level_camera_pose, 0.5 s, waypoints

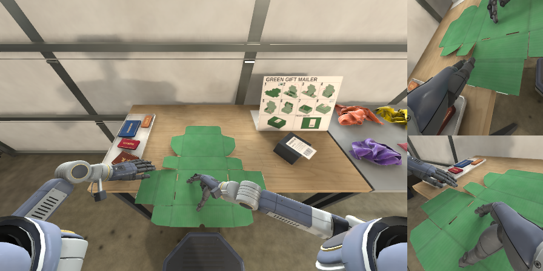R -39 599 203, -63 74 -24, -34 2 94, 96, tips 15 -12 123, 24 106 124, 6 106 125, -10 41 66, -22 39 60. L -306 607 256, -4 100 -4, -74 -5 -67, 26, tips 55 -104 74, 27 -144 97, 5 -147 108, -18 -145 97, -40 -123 85. Base. Head 0 49. Camera 1402, 0 75 66, 100 0 0
R490650301437574476466502594096t500500500i500500500m500500500r500500500l500500500 L424652314496600496426495433026t500500500i500500500m500500500r500500500l500500500 B500500500 E500500

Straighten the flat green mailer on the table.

R491651301438574474466505594096m494498502 L423655336520597511417523449029t499500500i500501501m499493494l500499500
